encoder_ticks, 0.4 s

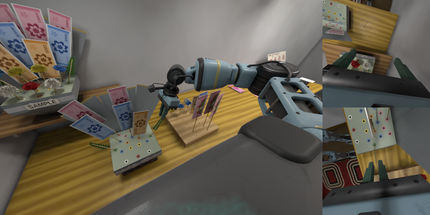R joints 106 53 -99 109 -75 72 -35, 425 -205 269, -1 30 -96, 100 -3 -1, 14. L joints 137 34 -107 53 -68 115 -162, 500 359 571, 0 1 -100, 1 100 1, 110. Torso joints 518. Base. Head -26 41. Camera 86 -36 650, 68 -33 -66, -43 -90 0
3250,2652,918,3284,1189,2869,1645,14,3610,2440,831,2647,1276,3357,201,110,518,0,0,2048,1755,2517

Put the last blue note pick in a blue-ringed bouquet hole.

3306,2704,924,3251,1242,2937,1779,14,3611,2440,831,2647,1276,3358,201,110,518,0,0,2048,1756,2517
